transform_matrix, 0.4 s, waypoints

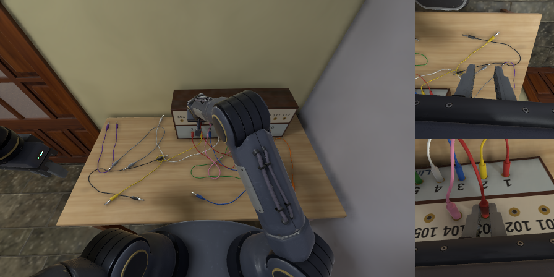R 624 37 166, 48 1 -88, -3 100 0, 13. L 237 392 383, 11 0 -99, 5 100 1, 28. Base. Head 0 52. Camera 43 2 773, 62 0 -79, 0 -100 0
right matrix: -0.879 -0.031 0.476 0.624 -0.029 1.000 0.011 0.037 -0.476 -0.004 -0.880 0.166; gripper: 0.013
left matrix: -0.993 0.045 0.109 0.237 0.045 0.999 0.000 0.392 -0.109 0.005 -0.994 0.383; gripper: 0.028
base: 0.000 0.000 0.000
head: 0.001 0.909

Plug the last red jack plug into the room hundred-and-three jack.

right matrix: -0.865 -0.031 0.501 0.627 -0.028 1.000 0.014 0.038 -0.501 -0.001 -0.865 0.167; gripper: 0.000
left matrix: -0.993 0.045 0.107 0.239 0.045 0.999 0.001 0.393 -0.106 0.005 -0.994 0.382
